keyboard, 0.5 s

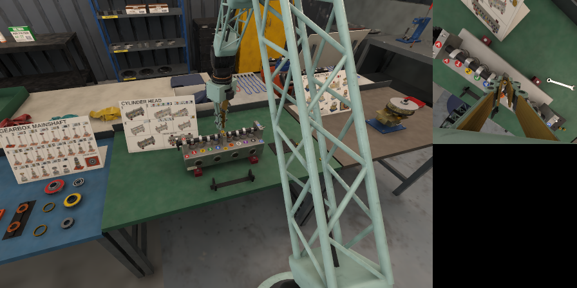R 24 607 797, 0 100 0, 69 0 73, 12. Base. Head -16 43. Camera 1621, 0 68 73, 100 0 0

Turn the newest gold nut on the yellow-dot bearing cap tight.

> e4 x12
